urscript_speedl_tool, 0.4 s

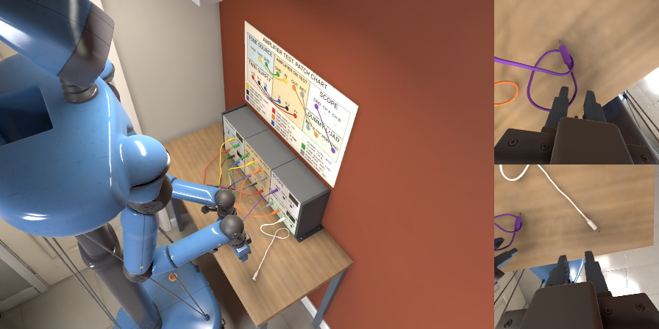R -20 1167 597, 12 99 7, 51 0 -86, 26. L -83 1253 749, 0 100 0, -39 0 -92, 26. Base. Camera 1318, 0 74 67, 100 0 0

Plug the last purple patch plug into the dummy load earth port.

speedl(in_tool([0.000, 0.000, 0.000, 0.00, 0.00, 0.00]), a=5) # right
rq_move(185) # right
speedl(in_tool([0.000, 0.000, -0.001, 0.00, 0.00, 0.00]), a=5) # left
rq_move(248) # left
set_base([0.000, 0.000, 0.000])
